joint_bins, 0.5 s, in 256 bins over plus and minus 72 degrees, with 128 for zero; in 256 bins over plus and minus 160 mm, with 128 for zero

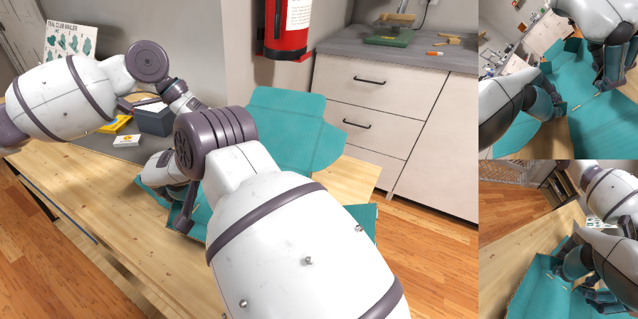R joints 46 28 -49 116 49 -66 -41, 554 71 60, 33 7 -94, -5 100 6, 0, tips 23 50 153, 30 66 154, 5 68 155. L joints 54 32 -39 96 71 -73 -53, 684 79 64, 13 -3 -99, -5 100 -4, 0, tips 18 -49 152, 30 -66 154, 5 -67 154. Torso joints 501. Base. Camera 298 -212 441, 68 39 -62, 47 -88 -3

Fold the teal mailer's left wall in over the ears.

130 126 128 121 130 131 124 0 128 128 128 128 128 128 128 128 128 121 131 128 136 123 135 128 0 128 128 128 128 128 128 128 128 128 128 128 128 128
